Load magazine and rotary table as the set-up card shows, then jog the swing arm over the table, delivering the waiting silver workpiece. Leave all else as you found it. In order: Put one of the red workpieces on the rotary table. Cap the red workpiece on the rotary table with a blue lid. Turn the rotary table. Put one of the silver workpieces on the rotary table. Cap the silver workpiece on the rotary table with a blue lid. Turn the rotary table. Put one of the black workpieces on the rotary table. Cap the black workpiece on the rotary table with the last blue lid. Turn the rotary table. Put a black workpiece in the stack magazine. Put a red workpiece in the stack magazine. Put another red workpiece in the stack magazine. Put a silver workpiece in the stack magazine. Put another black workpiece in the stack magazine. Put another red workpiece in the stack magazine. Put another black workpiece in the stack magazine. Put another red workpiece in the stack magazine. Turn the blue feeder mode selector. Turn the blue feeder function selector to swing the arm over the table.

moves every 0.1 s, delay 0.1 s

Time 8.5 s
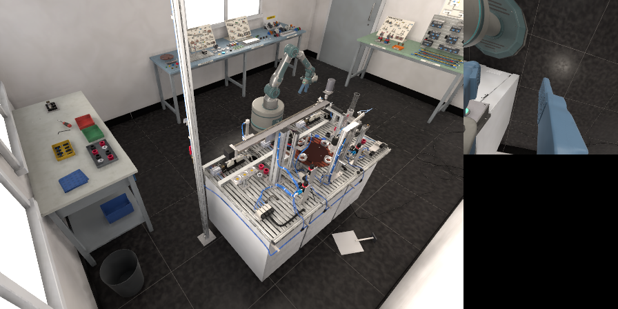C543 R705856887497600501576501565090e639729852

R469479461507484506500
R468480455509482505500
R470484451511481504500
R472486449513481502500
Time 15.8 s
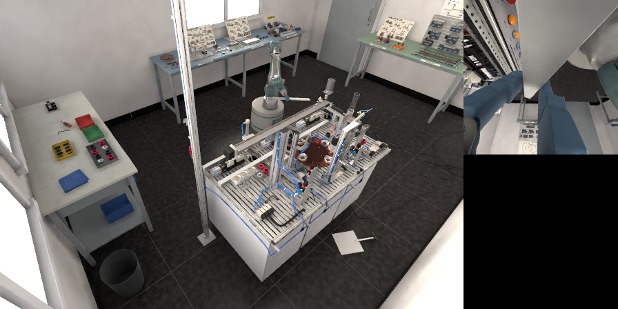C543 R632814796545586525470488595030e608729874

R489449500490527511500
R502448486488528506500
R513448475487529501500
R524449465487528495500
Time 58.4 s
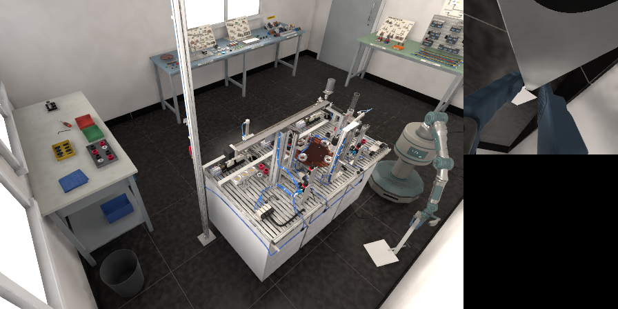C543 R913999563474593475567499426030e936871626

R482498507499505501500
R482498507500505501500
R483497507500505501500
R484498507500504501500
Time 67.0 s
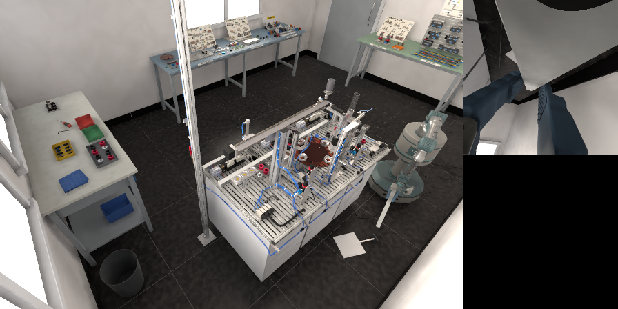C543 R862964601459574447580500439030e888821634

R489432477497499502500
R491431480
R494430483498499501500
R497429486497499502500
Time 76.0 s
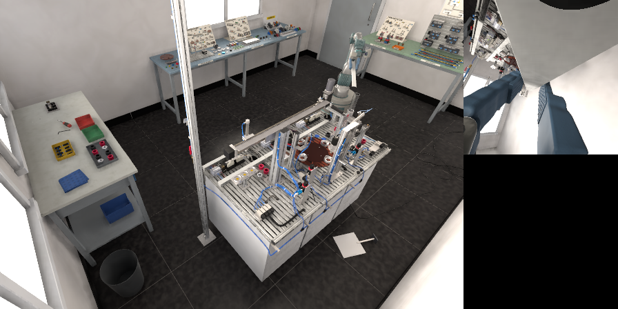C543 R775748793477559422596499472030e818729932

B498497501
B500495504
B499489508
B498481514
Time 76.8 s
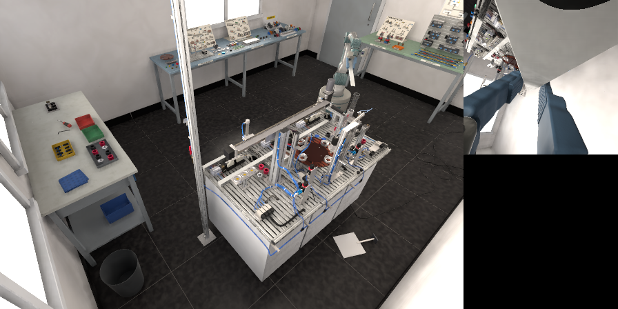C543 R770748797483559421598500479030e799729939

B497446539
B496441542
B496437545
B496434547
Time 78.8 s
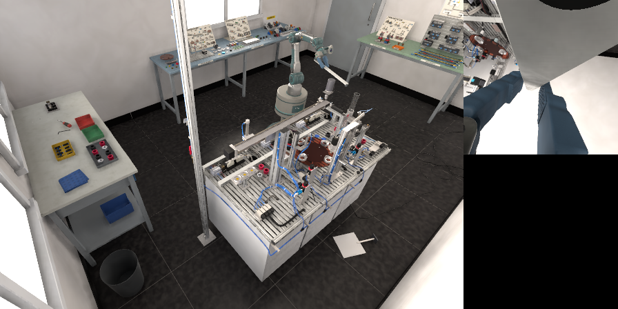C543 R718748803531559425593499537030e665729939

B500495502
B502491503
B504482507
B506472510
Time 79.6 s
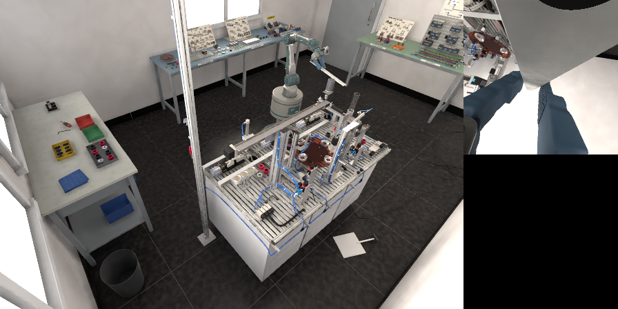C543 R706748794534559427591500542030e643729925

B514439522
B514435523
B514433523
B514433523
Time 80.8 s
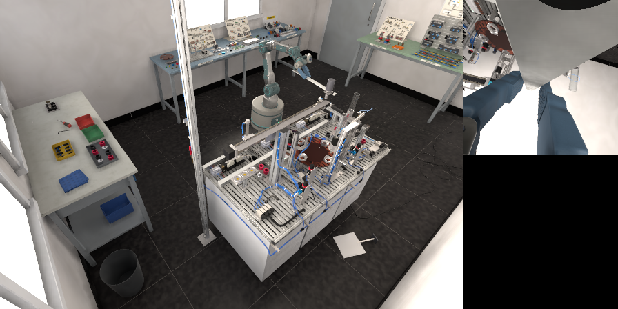C543 R665748752548559435581499559030e581729870

B504480507
B502489504
hold
hold
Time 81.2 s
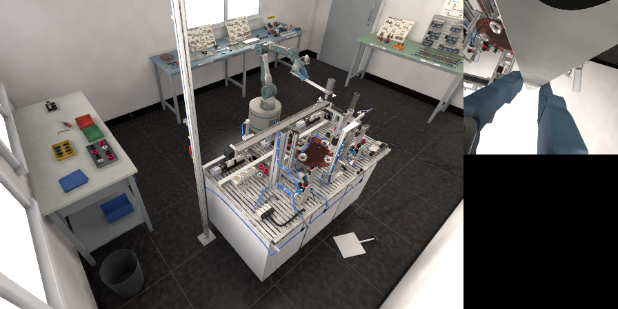C543 R662748748549559436580499560030e576729865

hold
hold
R494508503500498503500
R488519507501495506500
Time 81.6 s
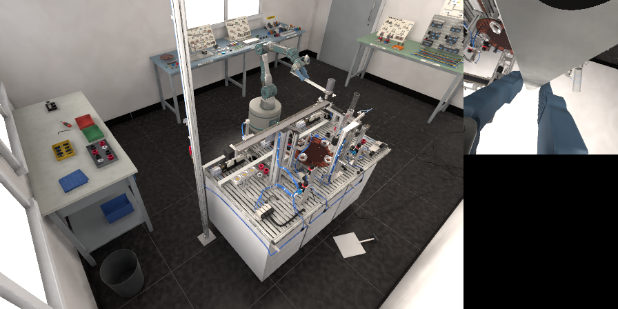C543 R662749748549559436580500561030e576729866

R484529511502492509500
R482536515502490511500
R481542519502488512500
R481543522503487512500
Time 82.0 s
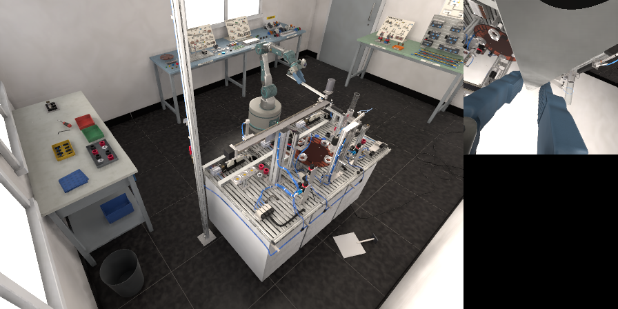C543 R655763753548567443570509571030e577731873

R484539521503487511500
R488532519502488508500
R491523515502491506500
R494515510502494504500
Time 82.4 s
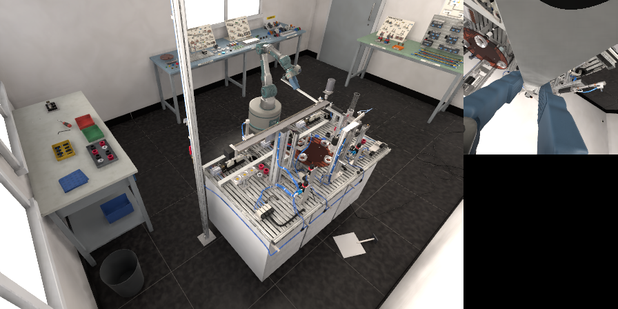C543 R649779762548575454554516583030e579734878

R497507505
hold
hold
hold
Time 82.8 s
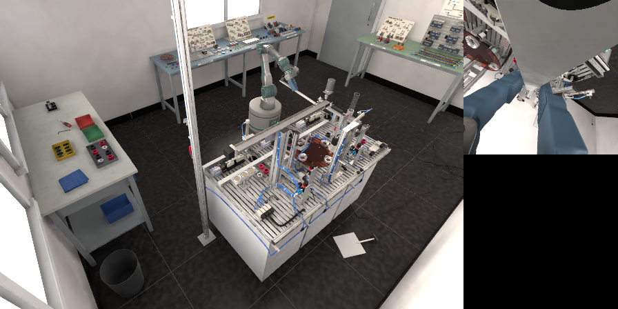C543 R648782764548577457551516585030e579734879

R494504507503495503500
R487510516506490506500
R482516526510485508500
R478521533513480509500
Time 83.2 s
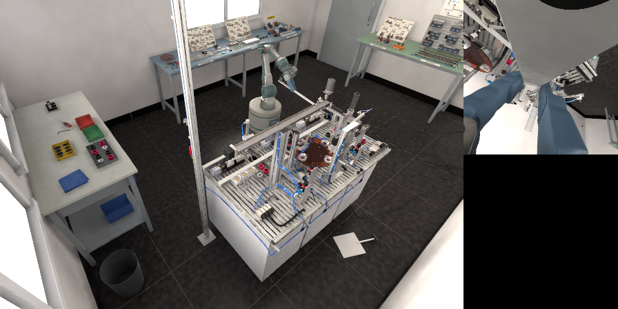C543 R643786770547583470537512592030e584733880

R479526536515476507500
R482530536517474505500
R489534531518474501500
R496539525518474497500
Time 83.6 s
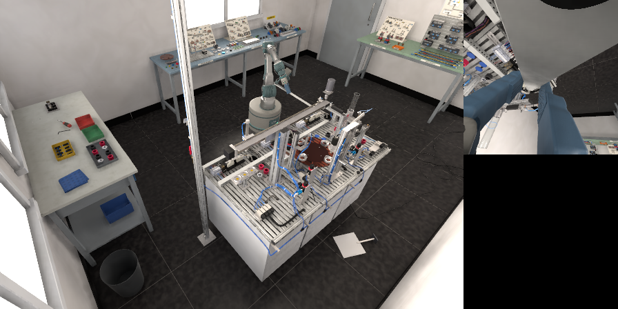C543 R635799785546589507500491600030e593729873

R504545515517474493500
R512548506516476489500
R519549496514480486500
R523548489512484484500
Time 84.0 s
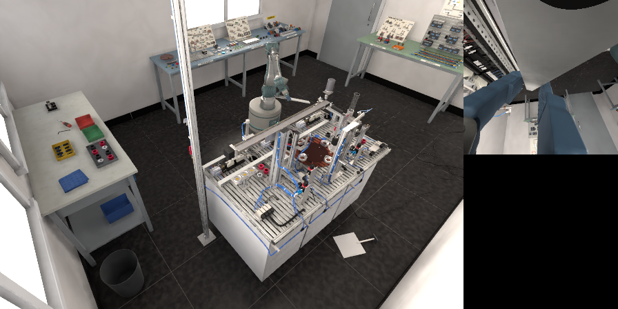C543 R640820788549575545462471588030e598722839

R524544485510488483500
R524539484508491484500
R519530487505494487500
R514520490503496491500
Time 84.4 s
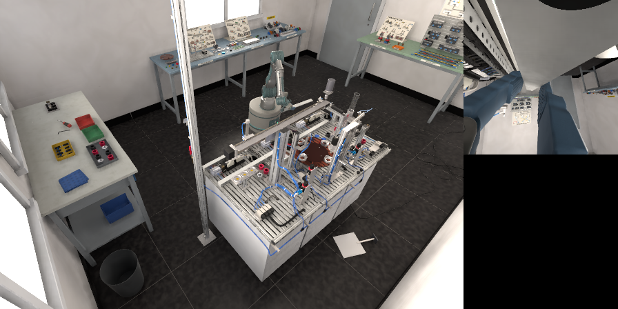C543 R650838782555555563442471576030e604728800

R507509495
R503503499500500499500
hold
hold
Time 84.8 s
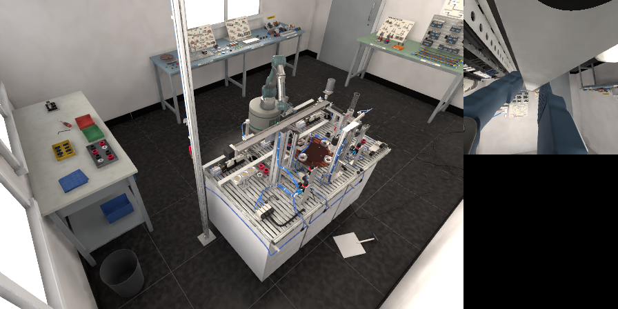C543 R652841781556552564440472575030e605730794

R506501494495500496500
R512503488491500493500
R516504484489500491500
R518505482487501490500
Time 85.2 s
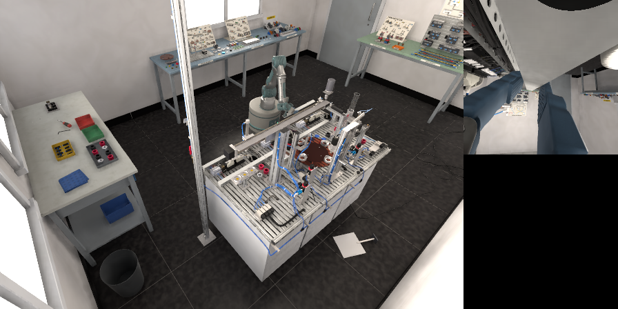C543 R657842776561553559438486577030e606731793

R516507484490501492500
R513509487493501495500
R509510490
R506509494
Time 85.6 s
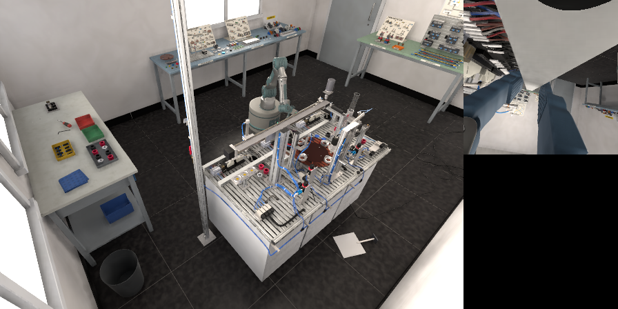C543 R663847769566554553438499578030e608733789

R503506497
R501505499
R500505500
R500505501500500499510
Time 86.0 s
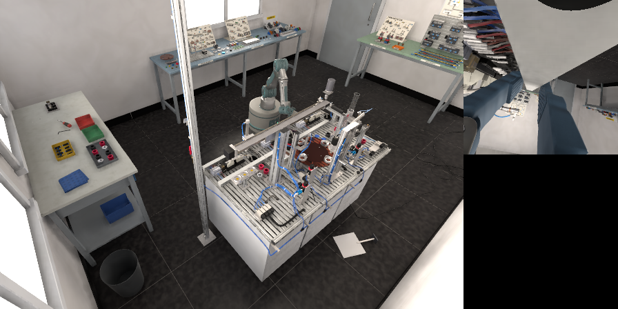C543 R663850768566554552438500578030e609735786

R500502501500500499508
hold
hold
R500499502
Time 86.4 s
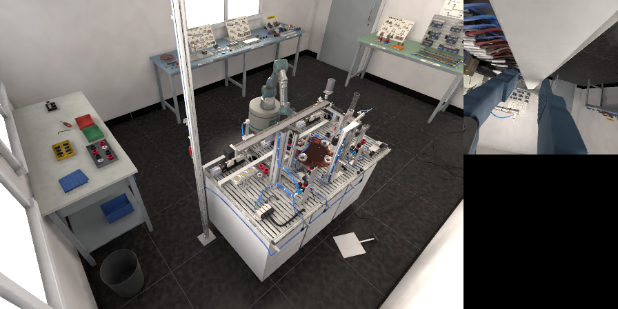C543 R664851768566554552438500579040e609736785

hold
hold
R500500501
R500501501
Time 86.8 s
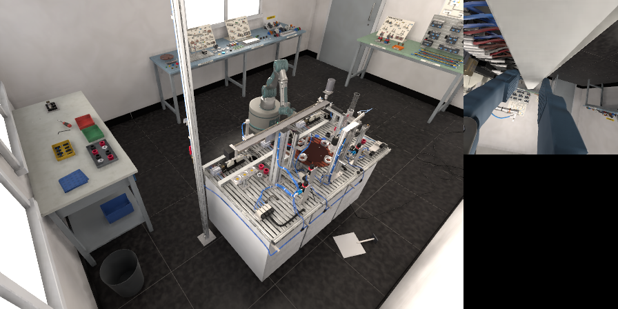C543 R664851768566554552438500578038e609736785

hold
hold
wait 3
R501499499
R503499497
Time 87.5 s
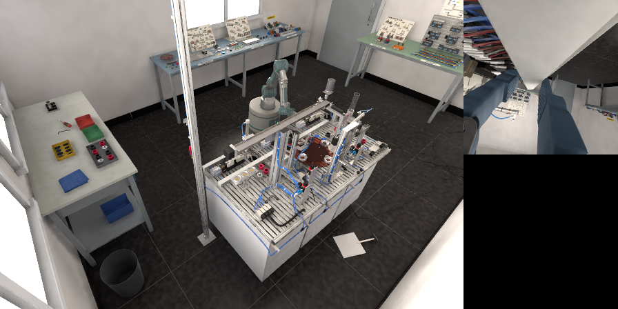C543 R664851768566554552438500578038e609736784

R504499497
R504499497
R503499497
R500499501
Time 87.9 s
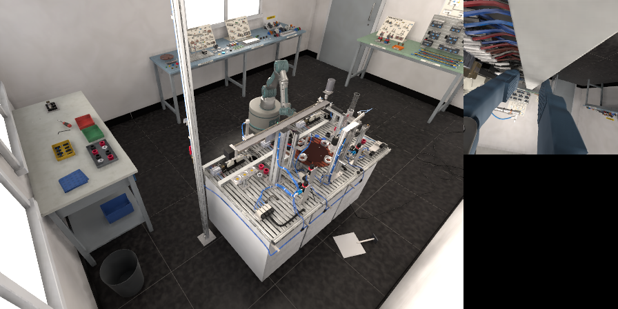C543 R665851767566554553438499578038e610737783

hold
hold
hold
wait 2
R499492502
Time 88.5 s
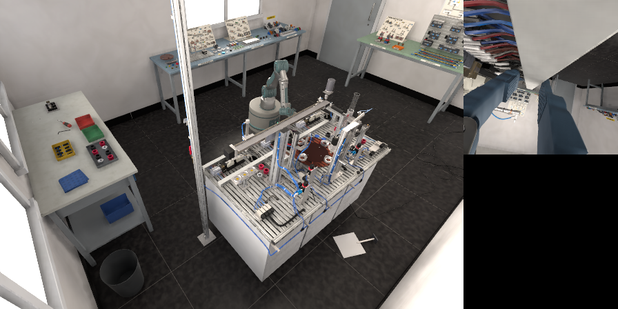C543 R665851767566554552438500578038e610736784

R500485503499500501476
R508484506498500502500
R519487509497500504500
R529493512496500505500
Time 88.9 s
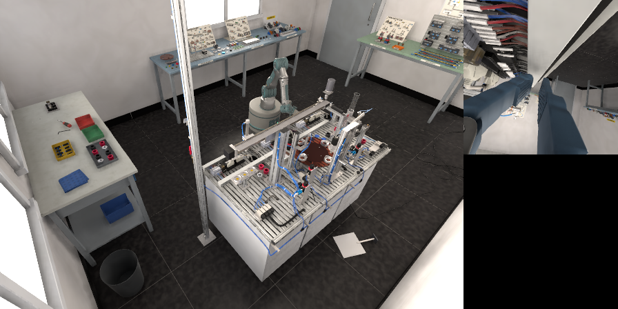C543 R668845769564557551438500579014e611732791

R534498514496500505500
R529502512496500504500
R521505509497500503500
R511507505
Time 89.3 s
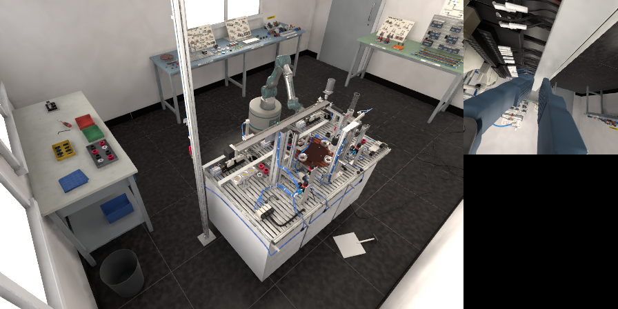C543 R681846774560564548438500578014e616731797

R504508502
R500507501
R499505501
R498506499
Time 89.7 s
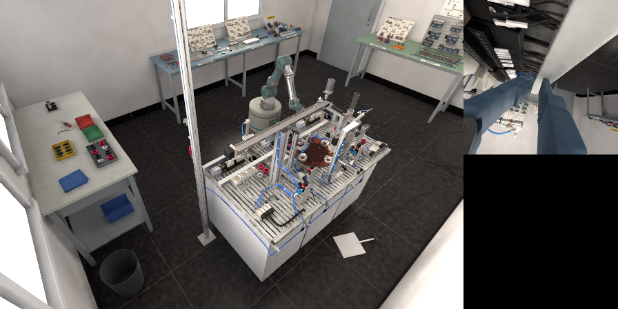C543 R682849774560564548438500578014e617732795

R496506498
R493507495
R491507494
R489507493
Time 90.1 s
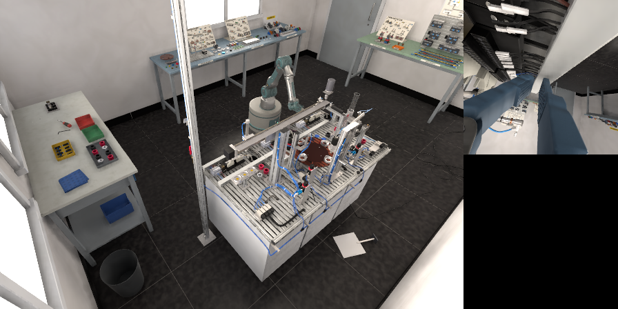C543 R680849773561563548438500578014e617732793

R487507491
R486508490
R485508490
R485508490
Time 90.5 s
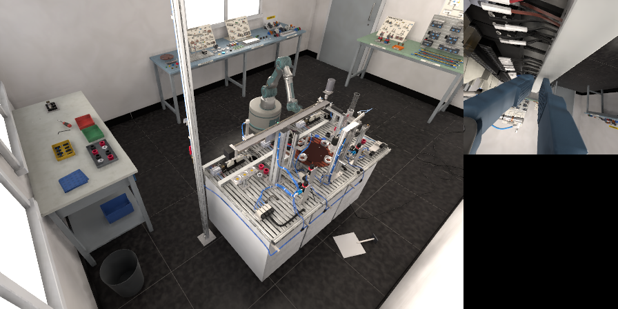C543 R677848771562562549438500578014e615733792

R486508490
R489508492
R492508495497500504500
hold
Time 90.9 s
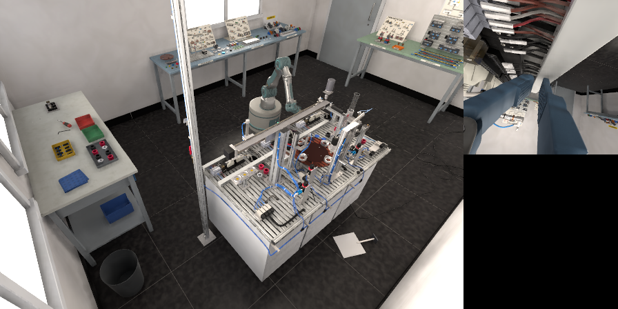C543 R675849769561562549438500578014e614733791

R495507497
R495506497
R496501498
R497494499
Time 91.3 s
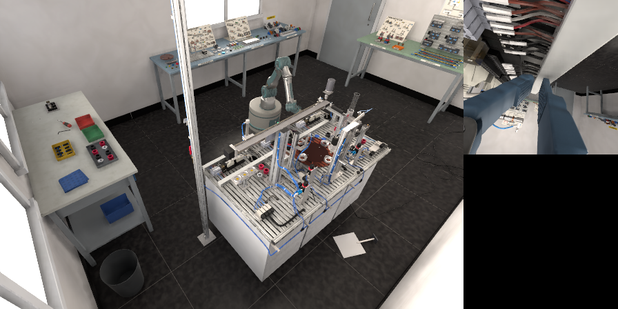C543 R674848768561563548438500578014e614733792

R498483500
R498472501499501502537
R497464500500503506500
R496461499501505510500
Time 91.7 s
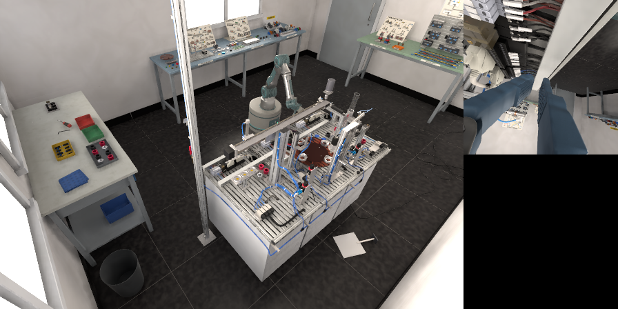C543 R673838767559567546440497580016e611728801

R495463499503508514500
R494469498503511518500
R493473497503514521500
R492475496501517522500
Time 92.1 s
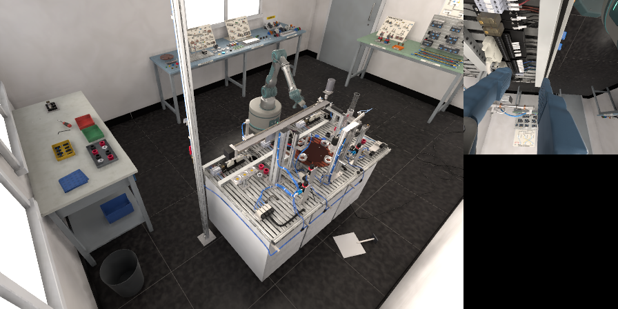C543 R671824766547579541457480588051e607724815

R492478496499520522500
R492480496497522520500
R492482495496523517500
R492483495494524515500
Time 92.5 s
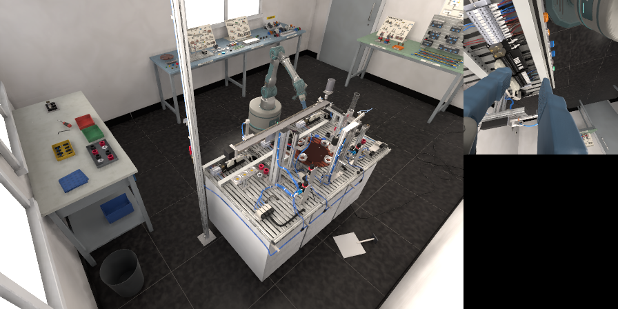C543 R668815764531592525494476597051e603722826

R492484495492526513500
R493485495491527510500
R493485494490527507500
R493485494489527504500
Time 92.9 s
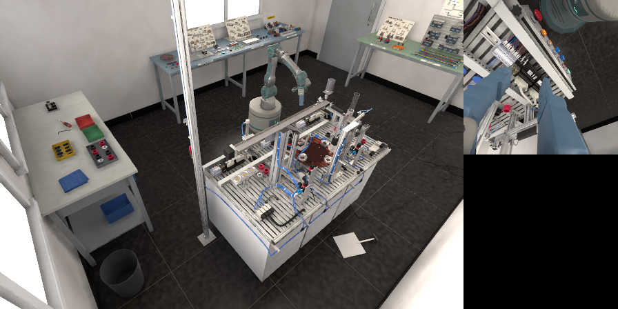C543 R665809761521598502536491593051e598722836

R493485495488527501500
R493486495488527498500
R493486494488527494500
R494486494487526492500
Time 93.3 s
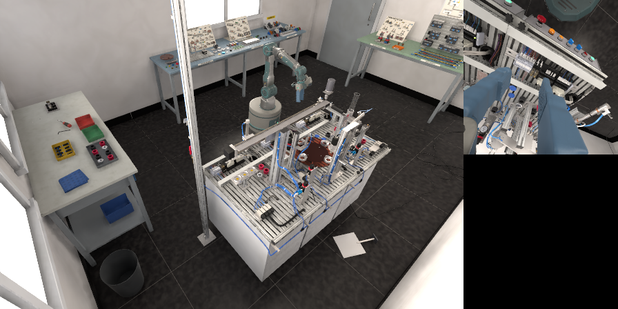C543 R662803758519595476570504571051e589723845

R495487495489523491500
R496488496491519490500
R497491497493513492500
R497494499495509495500
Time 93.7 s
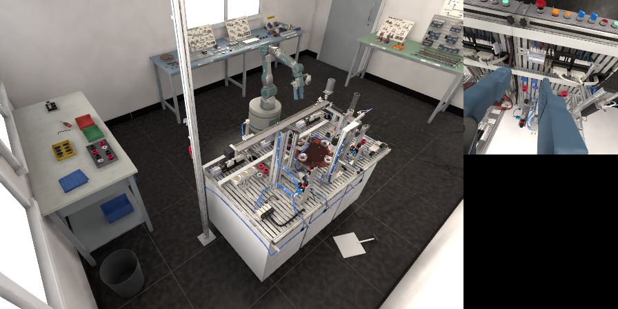C543 R660798756522588458588501548051e582724852

R498497499497505498500
R499498500
hold
hold
hold
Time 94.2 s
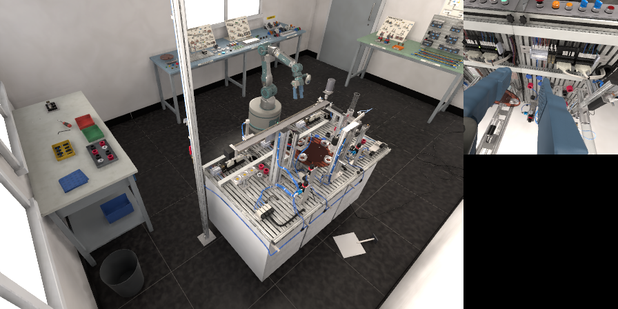C543 R660798756521586455590501544051e581725853

hold
R499499501
hold
hold
R499499501
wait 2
B501495500
B504485500
B507474500
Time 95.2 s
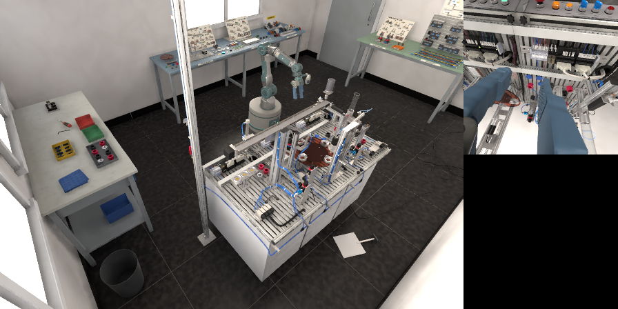C543 R659797755521586454590501544051e579725851

B509465500
B512456501
B514449501
B515443501
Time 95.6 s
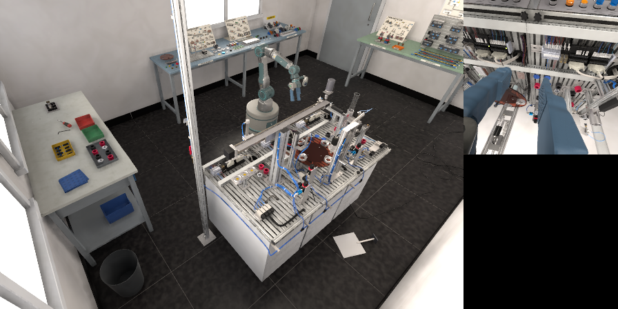C543 R648797742521586454590501544051e567725836

B516439500
B517436500
B517435501
B516437501
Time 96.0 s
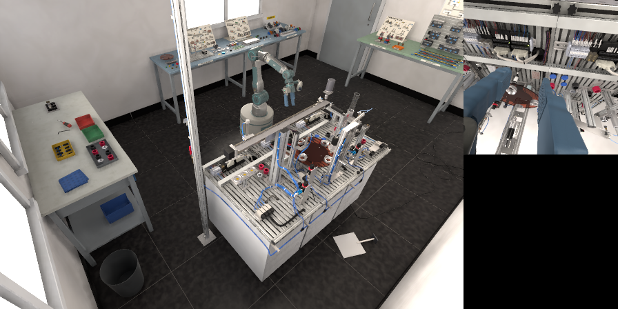C543 R631798720521586455590501544051e550725813

B516440501
B515444501
B513450500
B511459500
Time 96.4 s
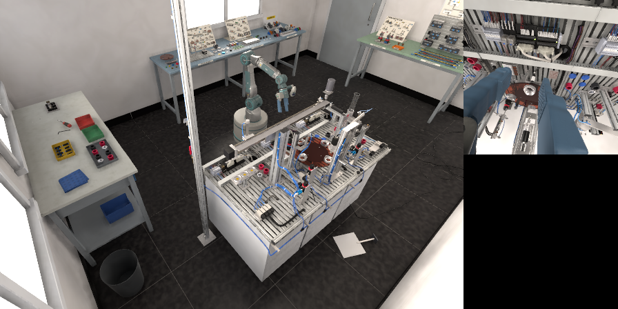C543 R615798699522587455589501545051e534725793

B509468500
B506477500
B503488500
hold
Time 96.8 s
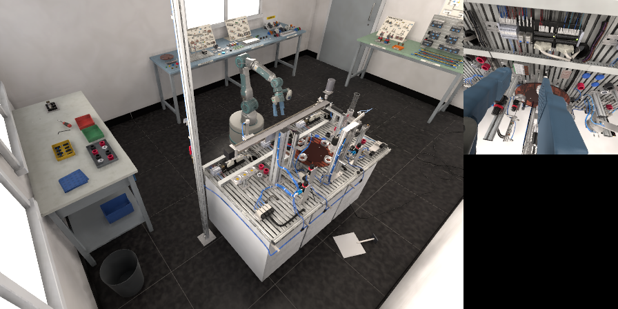C543 R607798688522587455589501545051e527725785

hold
hold
hold
hold
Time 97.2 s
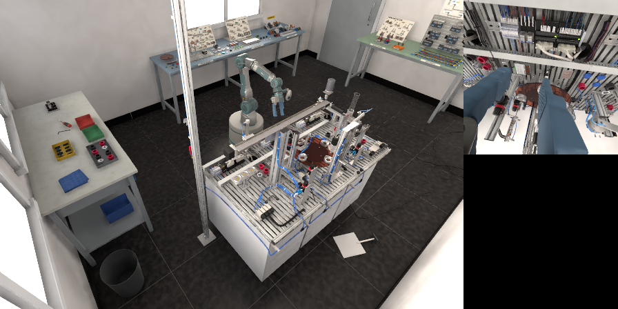C543 R607798689522587455589501545051e527725785

hold
R499497501
R499491501e500492500
R500482501e500483500
R500475501e500479500
